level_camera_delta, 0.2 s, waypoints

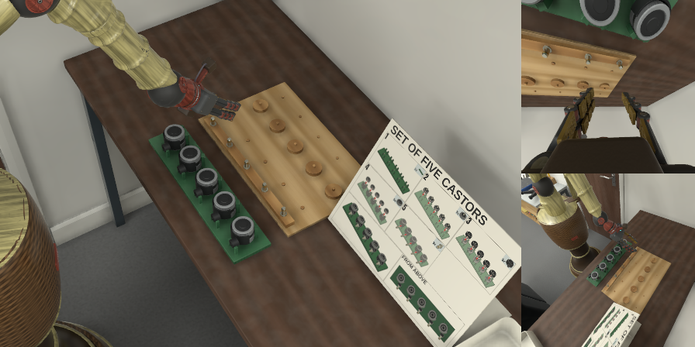R -104 1353 1347, 36 74 57, -78 -9 62, 58. Base. Camera 1491, 0 77 64, 100 1 0

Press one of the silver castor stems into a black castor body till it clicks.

R474497533499472488500 B500500500
